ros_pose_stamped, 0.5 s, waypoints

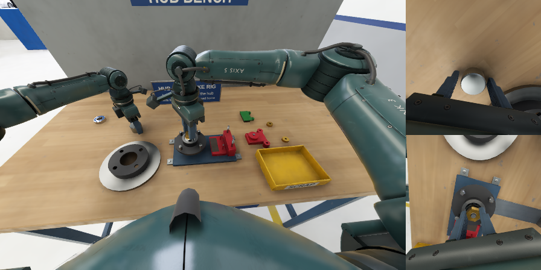R 427 10 98, -1 0 -100, 88 47 -1, 26. L 564 241 17, 0 0 -100, -81 -59 0, 61. Base. Head -5 46. Camera 110 -7 412, 69 -6 -72, -9 -100 0
right_pose: {position: {x: 0.4275, y: 0.0097, z: 0.0983}, orientation: {x: -0.514, y: -0.858, z: 0.000, w: 0.005}}
right_gripper: {position: 0.0256}
left_pose: {position: {x: 0.5642, y: 0.2408, z: 0.0167}, orientation: {x: 0.891, y: -0.454, z: -0.002, w: 0.000}}
left_gripper: {position: 0.0608}
base: {forward: 0.0000, left: 0.0000, turn_left: 0.000}
head: {pan: -0.089, tilt: 0.803}

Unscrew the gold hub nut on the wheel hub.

right_pose: {position: {x: 0.4281, y: 0.0078, z: 0.0980}, orientation: {x: 0.005, y: -1.000, z: -0.003, w: -0.004}}
right_gripper: {position: 0.0142}
left_pose: {position: {x: 0.5640, y: 0.2405, z: 0.0171}, orientation: {x: 0.891, y: -0.454, z: -0.002, w: 0.000}}
base: {forward: -0.0003, left: 0.0001, turn_left: 0.000}
